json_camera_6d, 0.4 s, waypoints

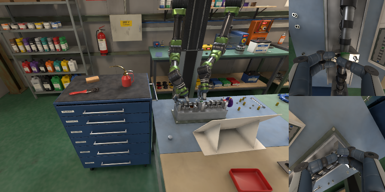R 275 62 1060, 2 83 55, -84 -29 45, 0, tips 0 -8 126, 12 9 129, -12 8 129. L 455 29 1107, 2 83 56, 1 56 -83, 2, tips 0 7 128, 12 -12 131, -12 -10 130. Base. Camera 802, -2 -83 -56
{"right": {"position": [0.275, 0.062, 1.060], "rotation": [-0.537, 0.474, -0.698, -0.843, -0.287, 0.454], "gripper": 0.000, "thumb": [0.000, -0.008, 0.126], "index": [0.012, 0.009, 0.129], "middle": [-0.012, 0.008, 0.129]}, "left": {"position": [0.455, 0.029, 1.107], "rotation": [1.000, -0.023, 0.002, 0.014, 0.560, -0.828], "gripper": 0.002, "thumb": [0.000, 0.007, 0.128], "index": [0.012, -0.012, 0.131], "middle": [-0.012, -0.010, 0.130]}, "base": [0.000, 0.000, 0.000]}

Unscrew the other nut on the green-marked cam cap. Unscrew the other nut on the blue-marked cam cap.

{"right": {"position": [0.276, 0.060, 1.064], "rotation": [0.362, 0.512, -0.779, -0.932, 0.211, -0.295], "gripper": 0.000, "thumb": [0.000, -0.006, 0.126], "index": [0.012, 0.006, 0.128], "middle": [-0.012, 0.005, 0.128]}, "left": {"position": [0.459, 0.028, 1.108], "rotation": [0.497, -0.488, 0.718, 0.868, 0.264, -0.421], "gripper": 0.000, "thumb": [0.000, 0.000, 0.124], "index": [0.012, -0.005, 0.127], "middle": [-0.012, -0.003, 0.127]}, "base": [0.000, 0.000, 0.000]}
